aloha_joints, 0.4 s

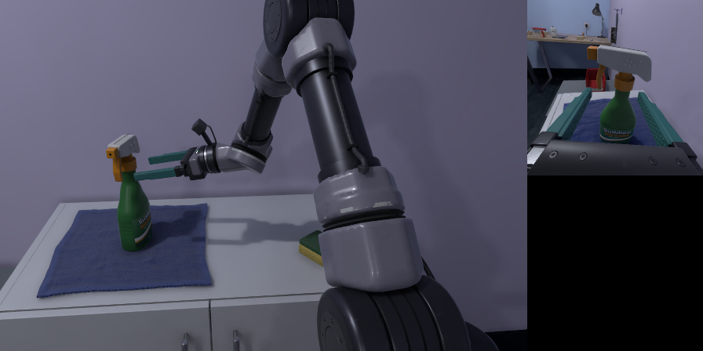R joints 74 41 5 107 -56 -75 -127, 652 -634 226, 98 -6 -21, -7 -100 0, 80. Camera 344 260 639, 4 -90 -43, -100 -5 1
[1.286, 0.708, 0.095, 1.861, -0.983, -1.317, -2.220, 1.00]

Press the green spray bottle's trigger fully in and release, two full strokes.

[1.259, 0.720, 0.098, 1.834, -0.978, -1.292, -2.215, 1.00]
